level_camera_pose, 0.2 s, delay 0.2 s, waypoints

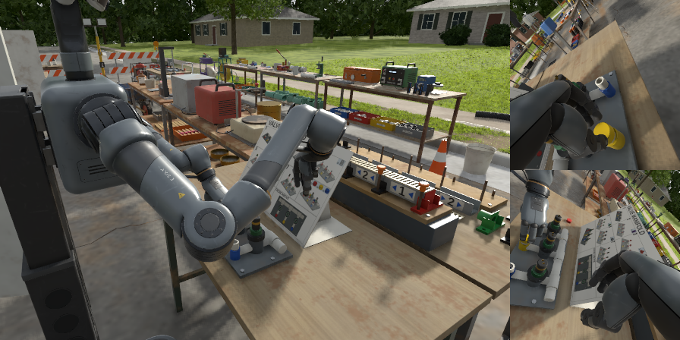R 134 388 798, -1 100 0, -12 0 99, 37, tips 16 20 123, 26 74 124, 6 74 125, -13 40 66. L -130 569 929, 0 100 0, -77 0 63, 23, tips 17 -26 123, 25 -66 124, 6 -66 124, -13 -40 66. Base. Camera 665, 0 39 92, 100 0 0
R533597449499600500488500599037t500500500i500500500m500500500r500500500 L468642482500600500423500563023t500500500i500500500m500500500r500500500 B500500500

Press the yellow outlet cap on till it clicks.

R533597449499600500488500599039t499500500i500500501 L467643483500600500423500563011t500494500i500506500m500506500r500500499 B500500501
